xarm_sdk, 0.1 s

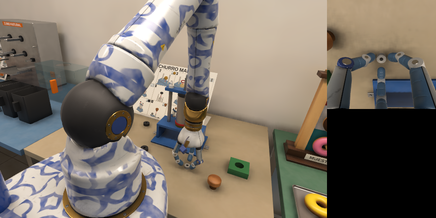R 400 -84 27, -1 0 -100, 51 86 0, 31, tips 0 -23 147, 20 12 146, -20 11 146. Base. Camera -162 -204 511, 83 34 -44, 40 -91 5
arm.set_servo_cartesian([399.7, -83.9, 26.5, -180.0, -0.6, 149.5])
arm.set_gripper_position(183)
arm.move_thumb(0.0, -23.2, 146.9)
arm.move_index(20.0, 11.9, 146.5)
arm.move_middle(-20.4, 11.2, 146.2)
base.move(0.0, 0.0, 0.0)

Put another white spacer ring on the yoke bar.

arm.set_servo_cartesian([399.8, -83.9, 15.3, -180.0, -0.4, 149.5])
arm.set_gripper_position(134)
arm.move_thumb(0.0, -17.2, 146.9)
arm.move_index(16.0, 8.9, 146.5)
arm.move_middle(-16.4, 9.2, 146.2)
base.move(0.1, 0.0, 0.0)
